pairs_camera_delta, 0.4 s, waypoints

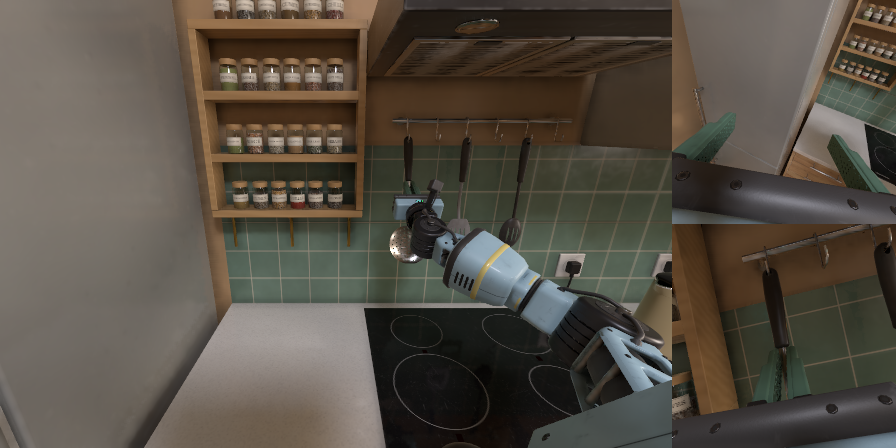R 198 -102 785, 1 -62 78, 100 0 0, 8. L -368 91 -130, -32 1 95, 94 -8 32, 110. Head -45 17. Camera 576, 0 -95 -30

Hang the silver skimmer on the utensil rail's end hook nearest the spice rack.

R: position x=+0 y=-1 z=+24 rotation rx=+10.3 ry=+0.1 rz=-0.4 grip=-8 | L: position x=+0 y=+0 z=+0
